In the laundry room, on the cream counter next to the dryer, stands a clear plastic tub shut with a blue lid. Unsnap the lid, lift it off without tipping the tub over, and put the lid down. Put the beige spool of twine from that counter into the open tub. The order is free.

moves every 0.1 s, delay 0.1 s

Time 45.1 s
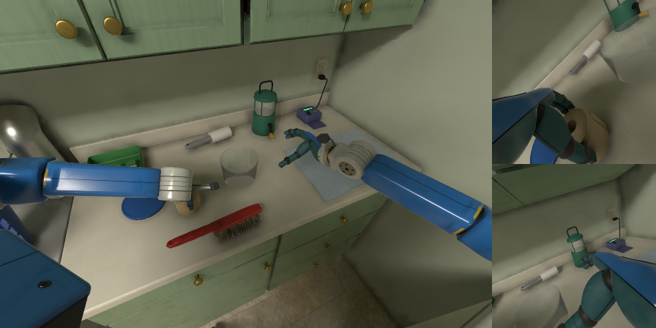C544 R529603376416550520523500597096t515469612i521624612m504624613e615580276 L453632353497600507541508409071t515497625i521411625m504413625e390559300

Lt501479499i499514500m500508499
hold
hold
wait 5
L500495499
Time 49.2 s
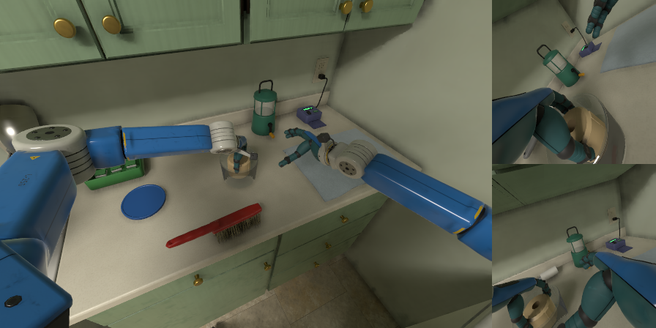C544 R529602376416550520523500597096t515469612i521624612m504624613e615580276 L495626385501600508480509402070t515496625i521411625m504413625e415562319

L500511499
L500509499
L500504499
hold
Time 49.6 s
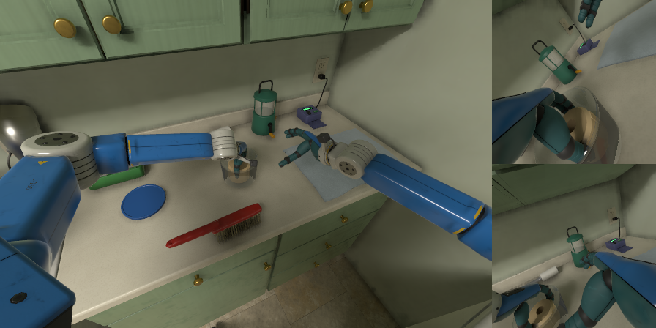C544 R529602376416550520523500597096t515469612i521624612m504624613e615580276 L495630385501600509480509402070t515496625i521411625m504413625e416565319

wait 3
L500500499t501490500i500507500m500504500
Lt501500500i500501500m500501500
Lt500502500i500498500m500498500
Lt500504500i500496500m500496500
L500493499i500496500m500496500
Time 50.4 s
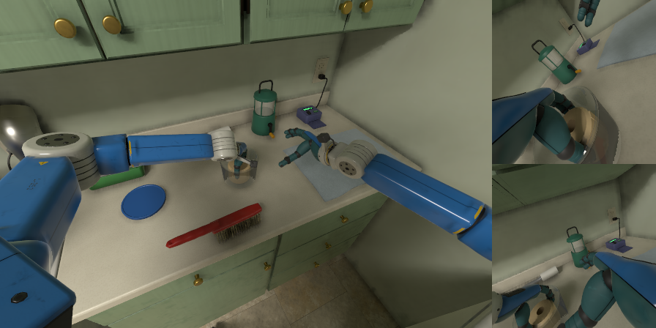C544 R529602376416550520523500597096t515469612i521624612m504624613e615580276 L495631385501600509480509402073t515499624i521410625m504412625e416565319

L499485499m500497500
L499479499
L500477499t500499500i500499500m500497500
L500472499t500499500
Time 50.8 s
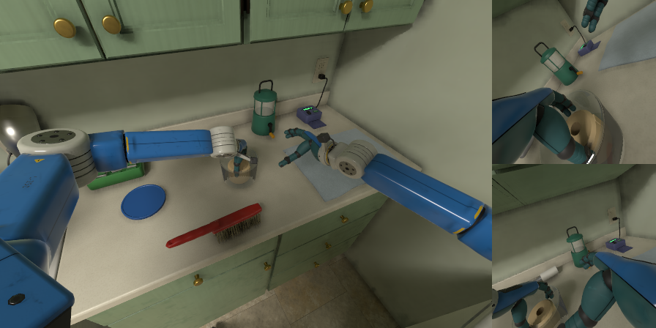C544 R529602376416550520523500597096t515469612i521624612m504624613e615580276 L495625385501600509480509402079t515501624i521407625m504409625e415561319

L500465499
L500458498502500500500
L499452496503500499500
L495450488505500499500
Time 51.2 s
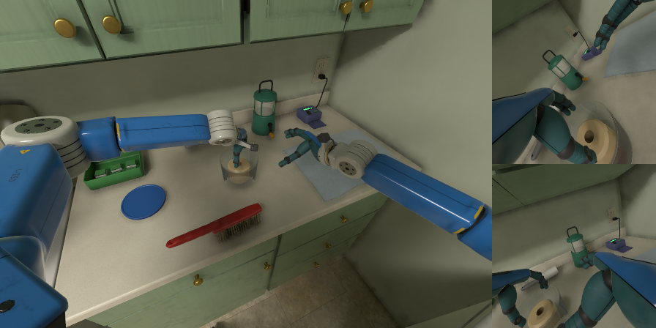C544 R529602376416550520523500597096t515469612i521624612m504624613e615580276 L495611385502599510480511403080t515500624i521406625m504406625e413554319

L490451477506500499500
L484462463507500499500
R499498498 L479473453506500498500
L477481450505500498500
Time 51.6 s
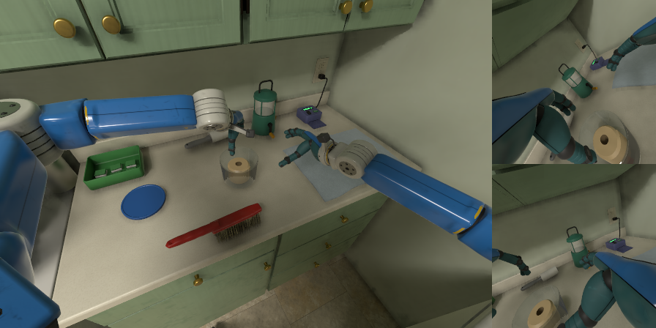C544 R529602376416550520523500597096t515469612i521624612m504624613e615580276 L489593372504598520480520404080t515500624i521406625m504406625e402546312

L479484454505500499500
L485488465504500500500
L491492477502500500500
L496496489
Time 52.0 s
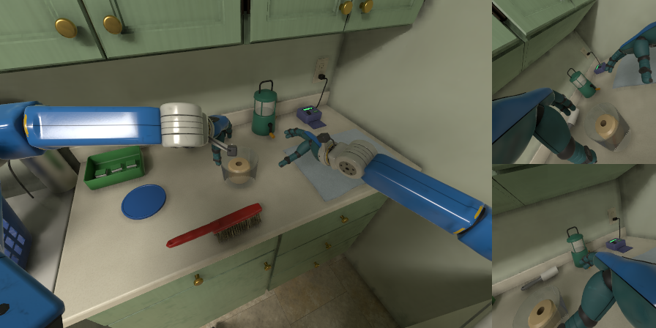C544 R529602376416550520523500597096t515469612i521624612m504624613e615580277 L484588358505596526481527406080t515500624i521406625m504406625e394542305

hold
hold
hold
hold
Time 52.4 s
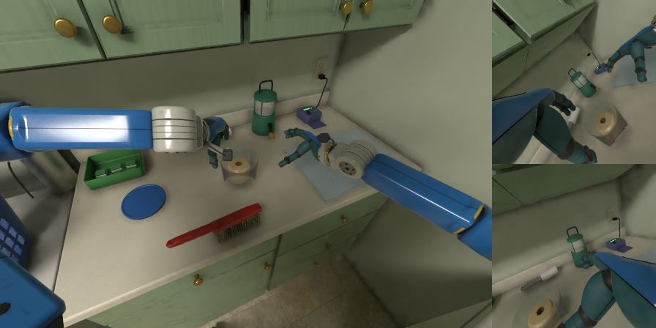C544 R529602376416550520523500597096t515469612i521624612m504624613e615580276 L483588357505597526481526405080t515500624i521406625m504406625e393542304

hold
hold
hold
hold
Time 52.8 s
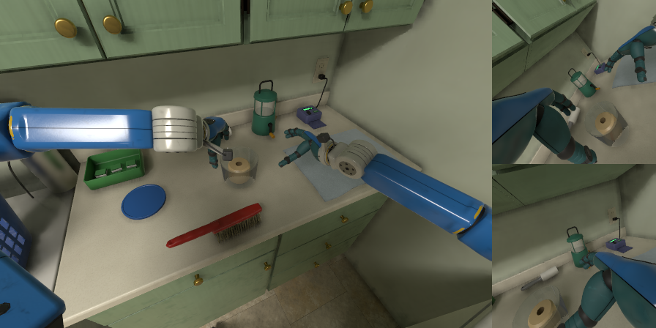C544 R529602376416550520523500597096t515469612i521624612m504624613e615580277 L483588357505597526481526405080t515500624i521406625m504406625e393542304

hold
hold
hold
hold
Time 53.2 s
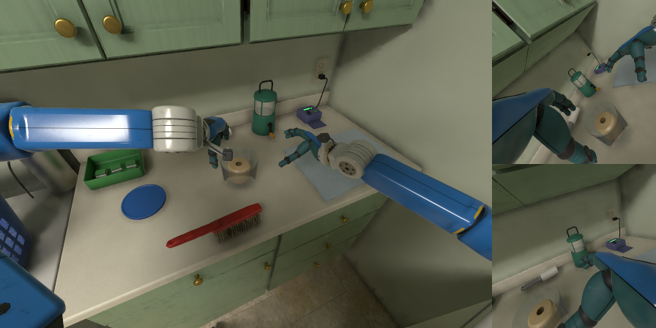C544 R529602376416550520523500597096t515469612i521624612m504624613e615580277 L483588357505597526481526405080t515500624i521406625m504406625e393542304

done
